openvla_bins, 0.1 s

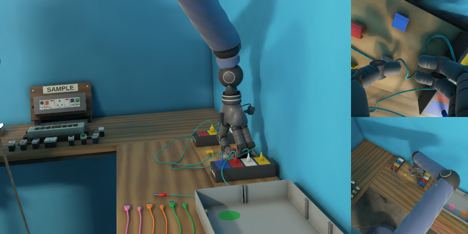R 188 128 1517, 7 97 23, 45 18 -88, 25, tips 0 -25 159, 15 23 160, -15 21 159. Base. Camera 537, -6 -97 -24

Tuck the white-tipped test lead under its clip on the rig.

128 128 128 128 128 128 47 128 128 128 128 128 128 128 129 129 128 128 128
